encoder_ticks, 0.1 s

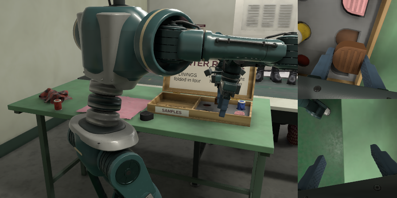R joints 86 48 -101 113 -89 75 -69, 383 -159 119, -11 12 -99, 73 68 0, 82. L joints 91 -4 -116 52 -72 70 -7, 544 -26 95, 0 -1 -100, -86 -51 1, 47. Torso joints 430. Base. Camera -447 -789 493, 57 76 -31, 80 -60 0
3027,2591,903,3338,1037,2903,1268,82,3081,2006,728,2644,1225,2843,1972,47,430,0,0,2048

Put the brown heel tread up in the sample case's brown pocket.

3024,2557,889,3395,987,2905,1299,82,3053,1989,722,2604,1220,2833,1961,33,430,0,0,2048
